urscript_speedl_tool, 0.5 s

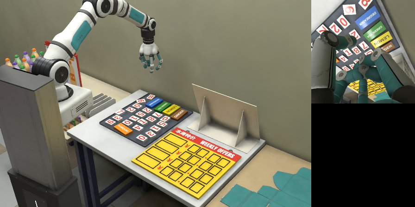R -64 920 1892, 1 100 0, 75 -1 -66, 57, tips 0 -33 147, -14 4 118, 23 31 147, -23 31 147, 20 7 92. Base. Camera 1173, -2 52 85, 100 4 0

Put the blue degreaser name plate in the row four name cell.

speedl(in_tool([0.000, 0.000, 0.082, 0.00, 0.00, 0.00]), a=5)
rq_move(163)
set_thumb([0.000, 0.000, 0.000])
set_index([0.000, 0.000, 0.000])
set_middle([0.000, 0.000, 0.000])
set_ring([0.000, 0.000, 0.000])
set_little([0.000, 0.000, 0.000])
set_base([0.000, 0.000, 0.000])
